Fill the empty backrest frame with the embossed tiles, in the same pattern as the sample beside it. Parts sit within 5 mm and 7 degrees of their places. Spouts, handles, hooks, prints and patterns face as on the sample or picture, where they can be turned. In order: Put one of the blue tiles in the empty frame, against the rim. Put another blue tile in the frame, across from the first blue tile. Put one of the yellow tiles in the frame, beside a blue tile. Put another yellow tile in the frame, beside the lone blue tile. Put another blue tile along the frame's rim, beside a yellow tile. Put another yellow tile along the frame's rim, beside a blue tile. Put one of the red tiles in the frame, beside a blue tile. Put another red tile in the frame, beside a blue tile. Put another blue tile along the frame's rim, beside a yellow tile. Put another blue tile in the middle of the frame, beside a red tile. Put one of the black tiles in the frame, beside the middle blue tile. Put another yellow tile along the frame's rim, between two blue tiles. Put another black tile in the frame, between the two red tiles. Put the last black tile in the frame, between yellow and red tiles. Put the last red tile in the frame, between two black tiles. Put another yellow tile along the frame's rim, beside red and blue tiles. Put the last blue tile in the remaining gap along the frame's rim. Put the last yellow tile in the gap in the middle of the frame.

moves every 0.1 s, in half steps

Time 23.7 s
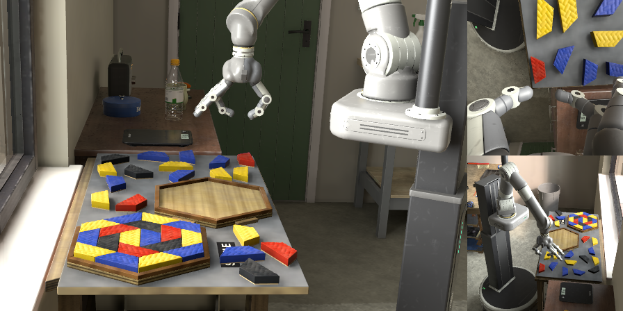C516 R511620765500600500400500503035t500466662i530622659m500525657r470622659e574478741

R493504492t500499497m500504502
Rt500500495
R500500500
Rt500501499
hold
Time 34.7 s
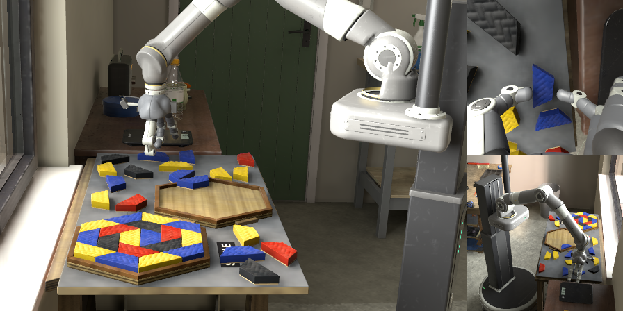C516 R450649764501600505516495599040t500467658i530624657m500531660r470624657e520518730

R500510500m500495500
Rt500504500m500495500
R500500500t500499500m500499500
Ri500498502m500497499r500498502
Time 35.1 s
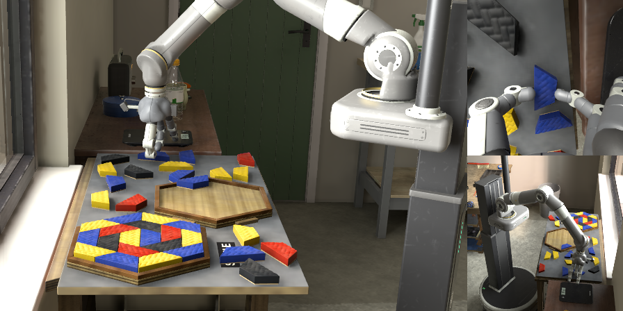C516 R450650764501600505516495599033t500470658i530624657m500527660r470624657e520518730

Rt500499499i500496503r500496503
Rt500501499i500496504m500497499r500496504
R500498500t500502499i500497503r500497503e505498507
R500496500i500495504r500495504
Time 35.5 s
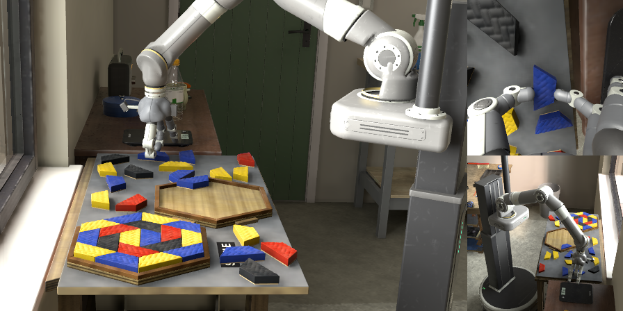C516 R450650764501600505516495599033t500470658i530620661m500526660r470620661e520518731

R500490500i500498502r500498502
R500482498
R502472492
R505464485
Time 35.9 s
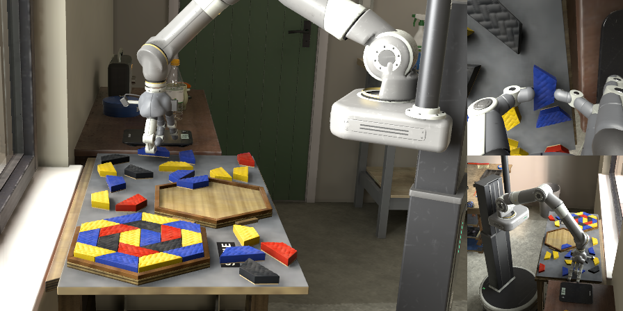C516 R450645763501600505516495599033t500470658i530617664m500526660r470617664e521516730

R512460466500502500500
R518460445500504500500
R525470424500506500500
R530480408500506500500
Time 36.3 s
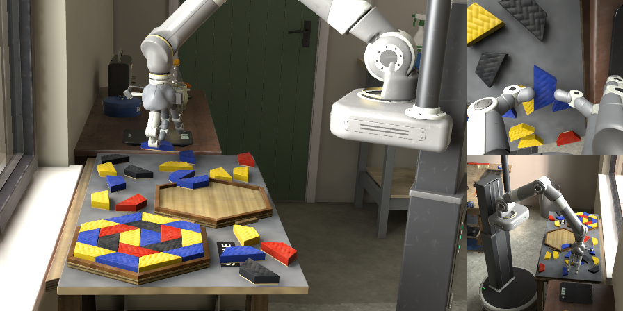C516 R454638752500600505519495598033t500470658i530617664m500526660r470617664e525506723

R533490405500506498500
R534496403500506498500
R534500401498506500500
R534500401498506500500
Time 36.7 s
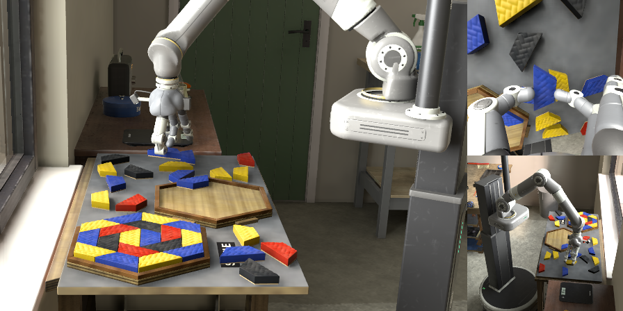C516 R462637727501600505524495597033t500470658i530617664m500526660r470617664e529498711

R534500403500506498500
R532500403500508498500
R532500403500508500500
R534498403500506500500e518484457
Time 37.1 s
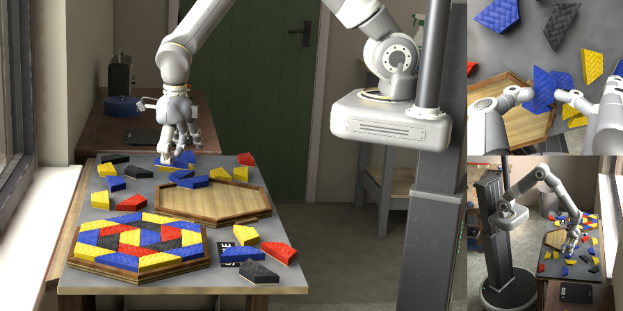C516 R468637708501600506529494596033t500470658i530617664m500526660r470617664e532493698

R534500401498506500500e516486456
R532500403498506500500e515490450
R532500403498504498500e517492449
R534500403500506498500e517494449
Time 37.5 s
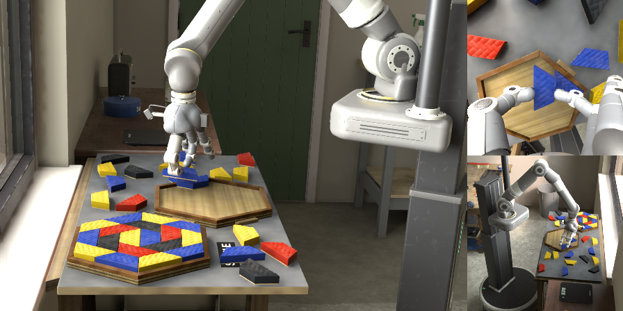C516 R475637686502600505533495594033t500470658i530617664m500526660r470617664e536491687

R534498403500506500500
R534500403498506500500
R534504403498506500500
R533506405500506500500
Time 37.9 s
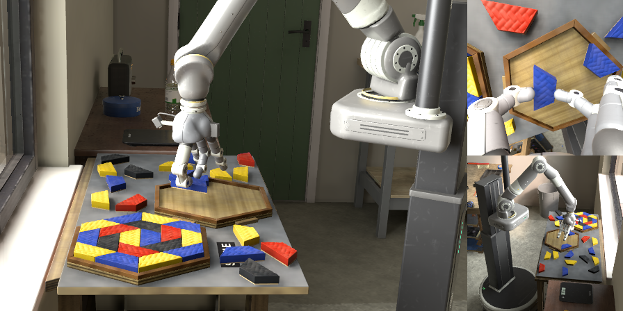C516 R483637665502600505538495592033t500470658i530617664m500526660r470617664e540490676

R530510412500506500500
R525512426
R517510449498502500500
R511506470498502500500
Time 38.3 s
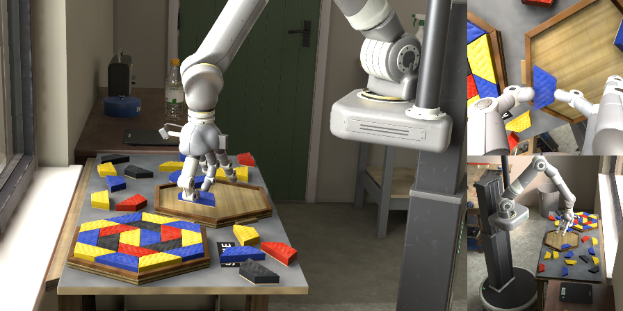C516 R488640648502600505541495591033t500470658i530617664m500526660r470617664e542492666

R505502487
R501500496
R500500500500500500500
hold
hold
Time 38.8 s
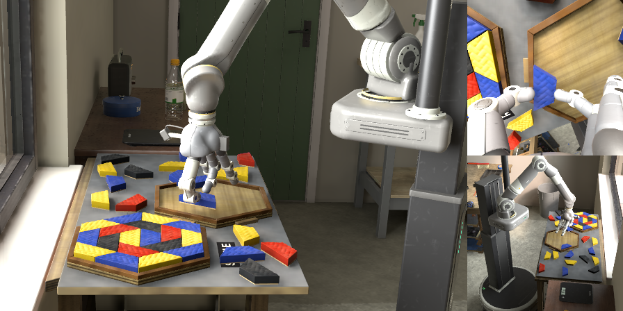C516 R489640646502600505541495591033t500470658i530617664m500526660r470617664e542492665

R502504500
R502506498
R502508498
R500508500
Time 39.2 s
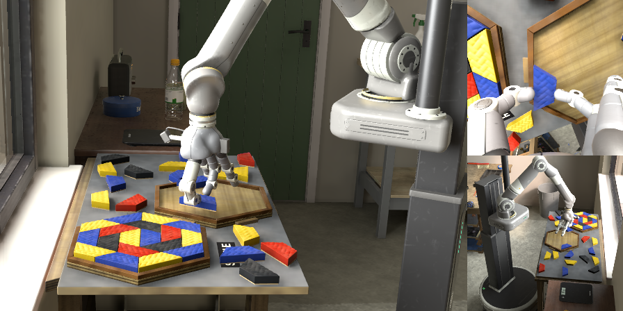C516 R489642646502600505541495591033t500470658i530617664m500526660r470617664e542493665

R500512500
R500516500
R500520500
R500520498i500501499m500498499r500501499
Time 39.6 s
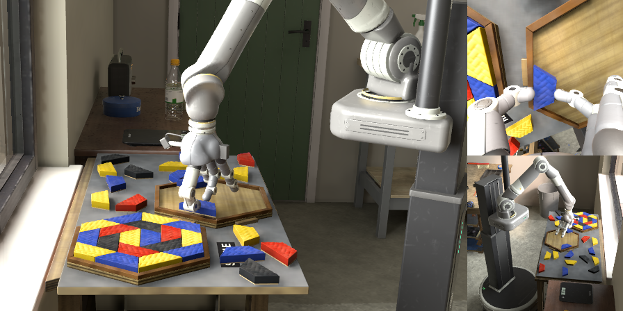C516 R489646646503600505541495591033t500470658i530617664m500526660r470617664e540495664

R500516498t500501500i500501500m500499500r500501500
R500508498t500499500m500501500
Rt500497500m500502500
R500500500t500496500i500501500m500504500r500501500
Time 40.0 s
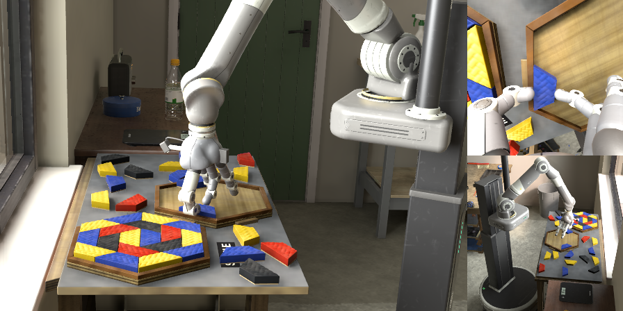C516 R489647646502600505541495591036t500468658i530617663m500528660r470617663e539496663

Ri500502499m500505500r500502499
Ri500504497r500504497
Ri500505496r500505496
R500492500i500505496r500505496
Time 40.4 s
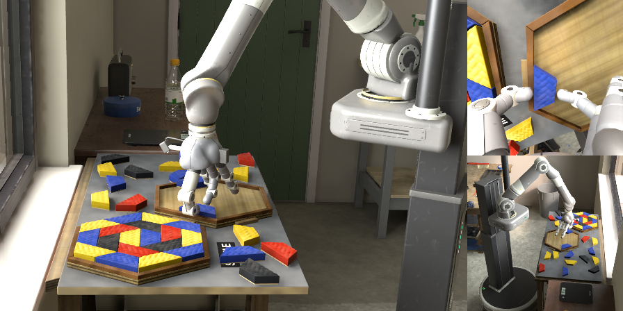C516 R489647646502600505541495591042t500466658i530622660m500532660r470622660e539496663

R498482502500502500500
R487472505500506500500i500502498r500502498
R474466509500512500500i500502498r500502498
R454470514500520500500i500503497r500503497
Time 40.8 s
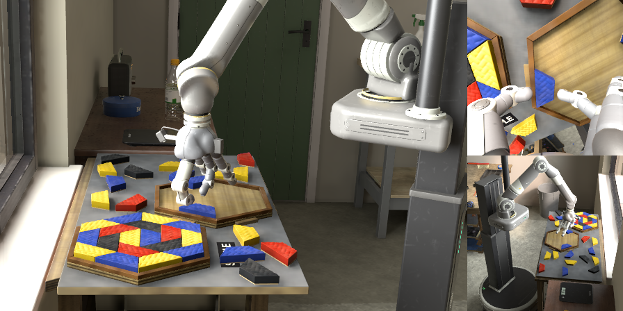C516 R486642647502600504546495589043t500466658i530622659m500532660r470622659e540494665

R439478517500526500500e481510512
R430490521500530500500e471522510
R423496524500532500500e466532505
R423500524500534500500e464536504
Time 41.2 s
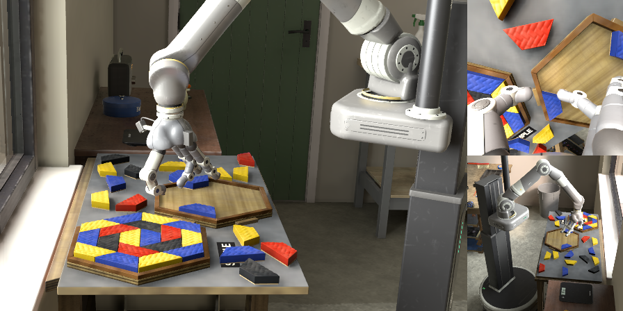C516 R469639652504600504567495574043t500466658i530622659m500532660r470622659e535498666

R422500522500534500500
R423500522500532502500
R423500524500532502500
R423500524500532502500
